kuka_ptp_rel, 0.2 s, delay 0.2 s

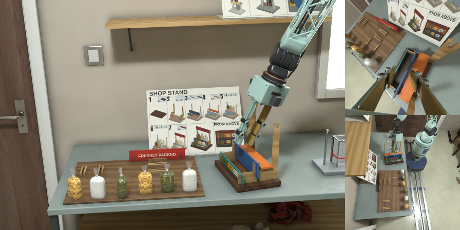R joints 87 18 127 41 26 -38, 165 -630 158, 30 -23 -92, -95 -13 -28, 51. Torso joints 16. Base. Camera 1064 609 743, -41 -86 -31, -90 44 -3

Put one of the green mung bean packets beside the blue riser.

PTP_REL {A1 -4.37, A2 -0.01, A3 -0.92, A4 -5.82, A5 -1.77, A6 1.60}
GRIP(54.0)
